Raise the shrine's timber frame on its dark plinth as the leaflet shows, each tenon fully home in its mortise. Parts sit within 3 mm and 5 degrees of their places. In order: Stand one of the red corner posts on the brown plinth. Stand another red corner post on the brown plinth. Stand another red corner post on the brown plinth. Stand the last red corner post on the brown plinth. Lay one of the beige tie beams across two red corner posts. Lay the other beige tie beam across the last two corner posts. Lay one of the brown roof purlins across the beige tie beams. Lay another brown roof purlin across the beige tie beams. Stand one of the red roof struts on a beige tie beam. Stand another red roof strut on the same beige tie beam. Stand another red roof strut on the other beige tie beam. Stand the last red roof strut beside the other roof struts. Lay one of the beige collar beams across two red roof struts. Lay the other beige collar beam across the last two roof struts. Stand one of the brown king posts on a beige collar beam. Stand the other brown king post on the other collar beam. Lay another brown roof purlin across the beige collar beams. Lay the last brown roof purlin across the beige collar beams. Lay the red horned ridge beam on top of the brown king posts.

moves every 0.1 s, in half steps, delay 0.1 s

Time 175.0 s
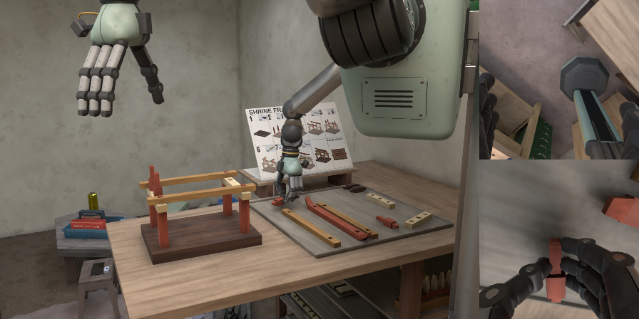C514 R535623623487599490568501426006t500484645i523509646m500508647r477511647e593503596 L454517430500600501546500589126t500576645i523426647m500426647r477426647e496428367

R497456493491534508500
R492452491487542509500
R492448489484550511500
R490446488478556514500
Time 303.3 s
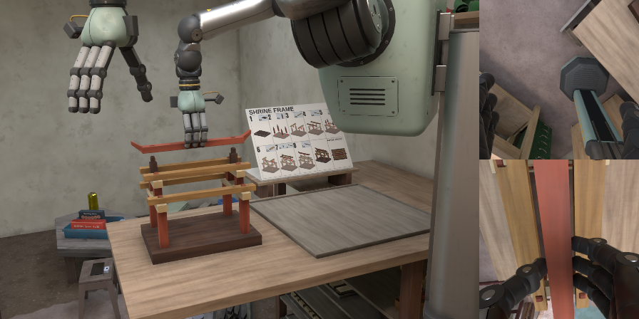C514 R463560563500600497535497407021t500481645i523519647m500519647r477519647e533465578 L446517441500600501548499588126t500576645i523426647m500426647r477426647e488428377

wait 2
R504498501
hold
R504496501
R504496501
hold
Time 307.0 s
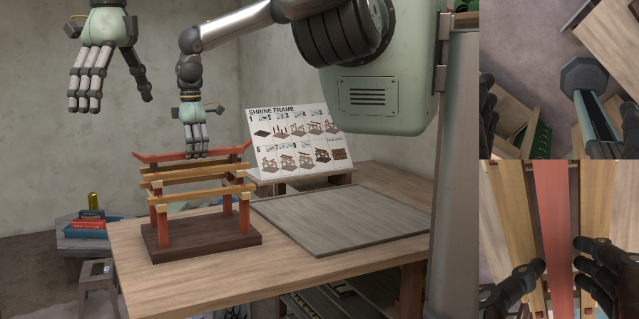C514 R463568564500600497535497406033t500474645i523525647m500525647r477525647e532469579 L446517441500600501548499588126t500576645i523426647m500426647r477426647e488428377

hold
hold
R502492500
R504480499
R507466495
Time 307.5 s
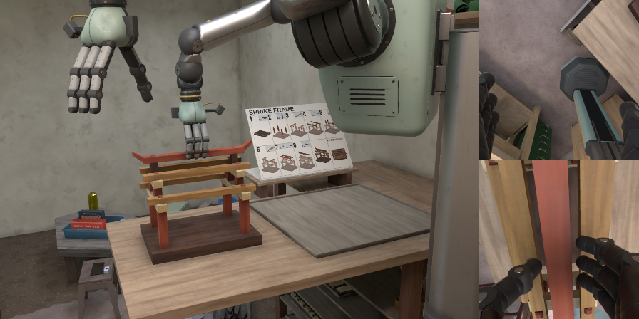C514 R463567564500600497535497406036t500472645i523526647m500526647r477526647e532468579 L446517441500600501548499588126t500576645i523426647m500426647r477426647e488428377

R514456489
R528452478
R541454461
R555460449t500497500i500503500m500503500r500503500
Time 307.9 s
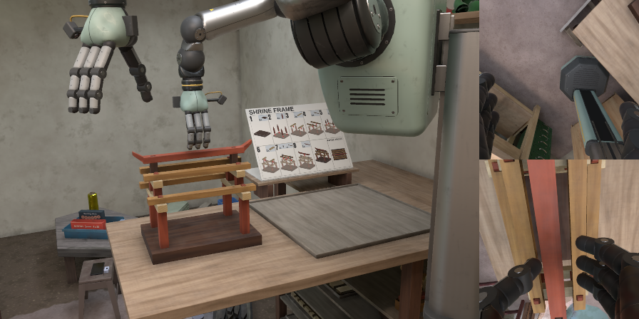C514 R467558560499600497535497406036t500472645i523526647m500526647r477526647e537463581 L446517441500600501548499588126t500576645i523426647m500426647r477426647e488428377

R565466437500500498500t500493500i500507500m500507500r500507500e524474508
R571472433t500490500i500509500m500510500r500509500e524476508
R572476431t500490500i500509500m500509500r500509500e522480506
R572480429e518468497
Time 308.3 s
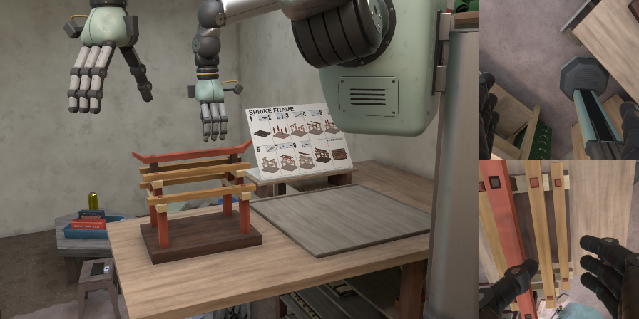C514 R481551546500600497535498406050t500465645i523533647m500533647r477533647e543457583 L446517441500600501548499588126t500576645i523426647m500426647r477426647e488428377

R574484429t500496500e515468495
R570486431e509480496
R565488437e503488495
R558490442
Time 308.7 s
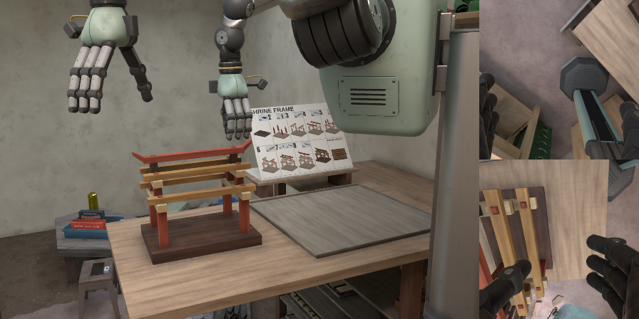C514 R496548531500600498535498406059t500461645i523537647m500537647r477537647e546452582 L446517441500600501548499588126t500576645i523426647m500426647r477426647e488428377

R552492451
R541494461
R533496469
R523496479
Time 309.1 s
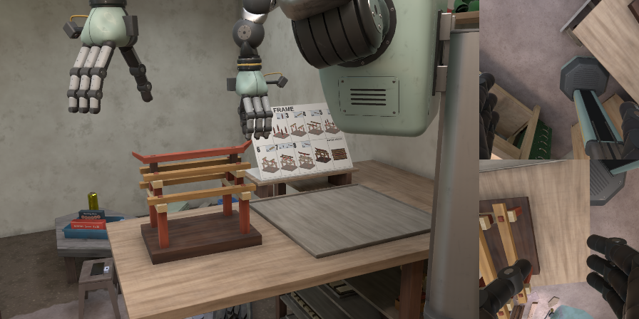C514 R506547521500600498535498406059t500461645i523538647m500537647r477537647e545450581 L446517441500600501548499588126t500576645i523426647m500426647r477426647e487428378

R513498491
hold
hold
hold
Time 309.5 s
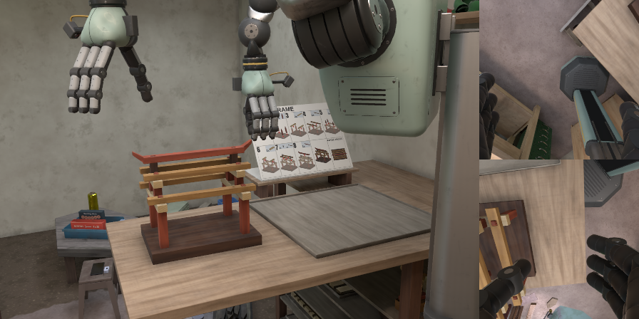C514 R508547519500600497535497406059t500461645i523538647m500537647r477537647e545450580 L446517441500600501548499588126t500576645i523426647m500426647r477426647e487428378

hold
hold
hold
hold
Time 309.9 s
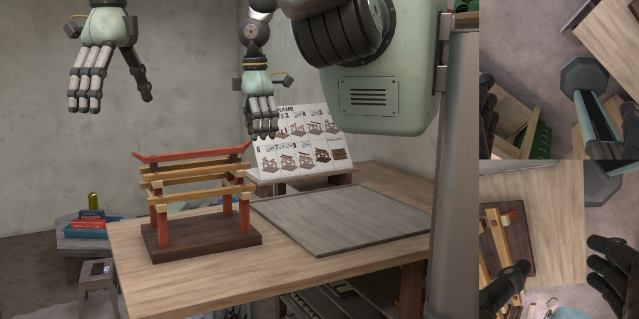C514 R508547519500600497535497406059t500461645i523538647m500537647r477537647e545450580 L446517441500600501548499588126t500576645i523426647m500426647r477426647e488428378

hold
hold
hold
hold
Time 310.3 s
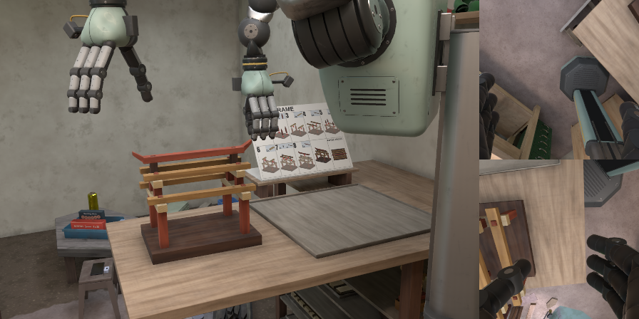C514 R508547519500600497535497406059t500461645i523538647m500537647r477537647e545450580 L446517441500600501548499588126t500576645i523426647m500426647r477426647e487428378

done
